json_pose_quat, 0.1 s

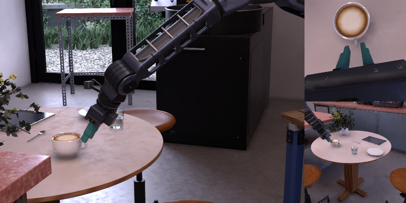R 441 909 73, 39 37 -84, 69 -73 0, 27. Camera -961 1366 572, 87 -42 -26, -44 -90 -2
{"arm": {"position": [0.441, 0.909, 0.073], "rotation": [0.103, -0.892, -0.356, -0.259], "gripper": 0.027}}

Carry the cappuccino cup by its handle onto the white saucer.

{"arm": {"position": [0.452, 0.917, 0.040], "gripper": 0.018}}
